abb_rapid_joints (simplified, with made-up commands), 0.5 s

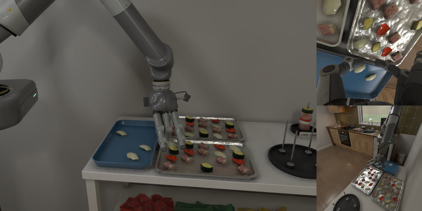R joints -23 42 -23 105 2 41 70, 600 3 54, 2 -14 -99, 7 -99 14, 27, tips 0 -27 158, 30 125 157, 0 24 160, -30 125 156. Torso joints 849. Base. Camera 456 -827 491, 14 93 -35, 99 -15 -1
MoveAbsJ [-22.9,42.3,-23.3,105.0,2.2,41.1,70.3], v10, fine, tool0;
g_MoveTo 27.4;
Set_thumb [0.0,-26.6,158.1];
Set_index [30.3,124.9,156.8];
Set_middle [0.0,24.1,160.1];
Set_ring [-30.3,125.2,156.3];
Set_torso [849.3];
Set_base [0.0,0.0,0.0];

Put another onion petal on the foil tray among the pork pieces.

MoveAbsJ [-32.1,42.4,-31.3,112.2,14.7,43.8,99.4], v150, fine, tool0;
g_MoveTo 27.3;
Set_thumb [0.0,-27.0,158.1];
Set_index [30.3,124.5,157.2];
Set_middle [0.0,23.4,159.9];
Set_ring [-30.3,125.3,156.2];
Set_base [-0.2,0.0,0.0];
